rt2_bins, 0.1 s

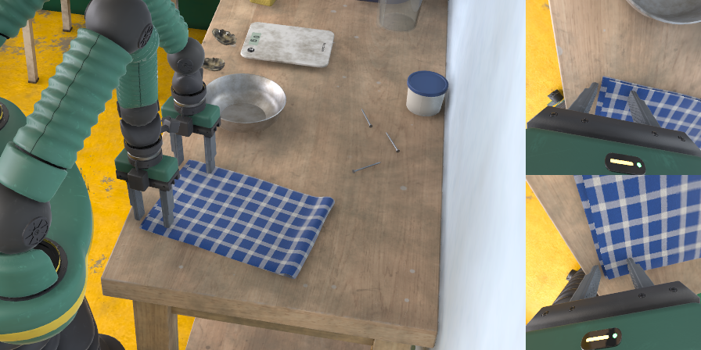R 348 59 21, 5 -5 -100, 69 -72 7, 53. L 481 182 21, 4 -4 -100, 69 -72 5, 61. Camera -21 -1146 1206, 34 68 -65, 91 -42 4

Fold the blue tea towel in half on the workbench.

0 128 128 126 128 128 128 132 128 128 126 128 128 128 114
